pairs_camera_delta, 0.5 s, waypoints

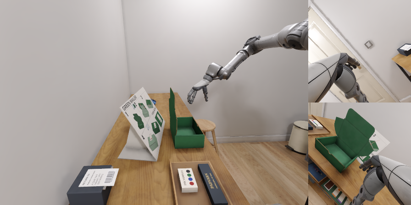R 308 -11 1002, 4 95 31, -98 10 -17, 104, tips 9 -10 133, 25 112 135, 7 113 135, -11 113 131. L 247 103 59, -42 89 17, 90 39 21, 104, tips 9 10 133, 25 -112 135, 6 -113 135, -11 -113 131. Base. Camera 468, -4 -95 -31

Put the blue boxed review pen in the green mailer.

R: position x=+0 y=+0 z=+1 rotation rx=-0.1 ry=+0.0 rz=+0.0 | L: position x=+0 y=-1 z=+1 rotation rx=-0.1 ry=+0.0 rz=+0.0 thumb thumb_x=+0 thumb_y=+0 thumb_z=+0 index index_x=+0 index_y=+0 index_z=+0 middle middle_x=+0 middle_y=+0 middle_z=+0 | base forward=-6 left=-140 turn_left=-5.5
